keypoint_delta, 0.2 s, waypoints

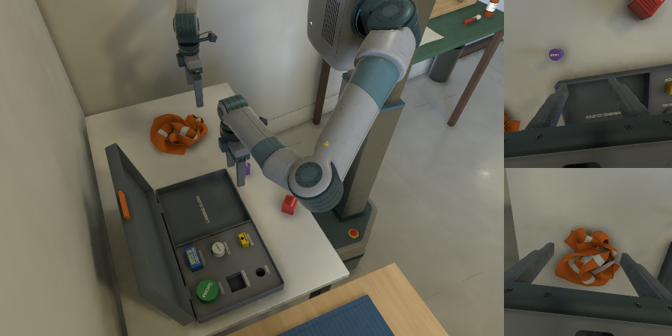R -201 837 1111, 0 100 0, 34 0 -94, 128. L -46 911 789, 0 100 0, 38 -1 -92, 79. Base. Camera 1005, 0 75 66, 100 -1 0

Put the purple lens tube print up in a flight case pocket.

R500500500500500500500500500 L526504562502500501502499502 B500500500
